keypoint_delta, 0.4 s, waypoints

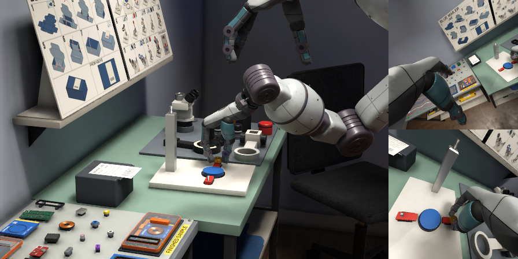R 76 614 1729, 0 100 -1, -82 1 57, 3, tips 11 42 154, 32 76 155, 9 55 93. L 151 236 1269, 0 100 0, 98 0 -22, 119, tips 22 14 152, 30 -130 154, 6 -130 154. Base. Camera 662, 0 30 96, 100 -1 0

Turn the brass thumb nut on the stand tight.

R500500501497501502504501497t512503498i492501499m500500500 L500500500500499500500500500 B501500500
